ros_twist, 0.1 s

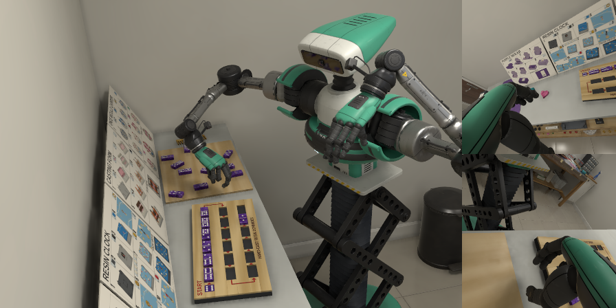R 365 -257 66, -3 2 -100, -40 92 3, 35, tips 15 22 124, 24 73 125, 6 72 125, -10 40 65, -21 39 59. L 340 331 419, 3 -1 -100, -100 -1 -3, 96, tips 15 12 123, 21 -106 124, 4 -106 125, -13 -107 122, -28 -104 102. Base. Camera 1133 1118 992, -46 -76 -46, -84 54 -7

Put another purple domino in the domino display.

right_twist: {linear: {x: -0.221, y: -0.148, z: 0.000}, angular: {x: -0.01, y: 0.01, z: -1.29}}
right_gripper: {position: 0.036}
right_thumb: {thumb_x: 0.000, thumb_y: 0.000, thumb_z: 0.000}
right_index: {index_x: 0.000, index_y: 0.000, index_z: 0.000}
right_middle: {middle_x: 0.000, middle_y: 0.000, middle_z: 0.000}
right_ring: {ring_x: 0.000, ring_y: 0.000, ring_z: 0.000}
right_little: {little_x: 0.000, little_y: 0.000, little_z: 0.000}
left_twist: {linear: {x: 0.000, y: 0.000, z: 0.000}, angular: {x: 0.00, y: 0.00, z: 0.00}}
left_gripper: {position: 0.096}
left_thumb: {thumb_x: 0.000, thumb_y: 0.000, thumb_z: 0.000}
left_index: {index_x: 0.000, index_y: 0.000, index_z: 0.000}
left_middle: {middle_x: 0.000, middle_y: 0.000, middle_z: 0.000}
left_ring: {ring_x: 0.000, ring_y: 0.000, ring_z: 0.000}
left_little: {little_x: 0.000, little_y: 0.000, little_z: 0.000}
cmd_vel: {linear: {x: 0.000, y: 0.000}, angular: {z: 0.00}}
